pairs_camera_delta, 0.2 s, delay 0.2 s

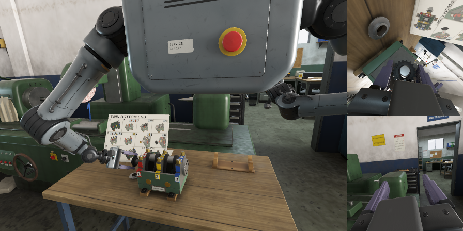R 434 -181 886, 11 -46 88, 98 -10 -18, 80. L -201 228 909, 86 26 44, 13 -95 30, 56. Base. Camera 1370, -5 -96 -28

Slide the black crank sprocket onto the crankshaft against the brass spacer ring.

R: position x=+0 y=+0 z=+0 | L: position x=+10 y=-1 z=-3 rotation rx=+0.1 ry=+0.1 rz=-0.2 grip=-10 | base forward=+0 left=+0 turn_left=+0.0
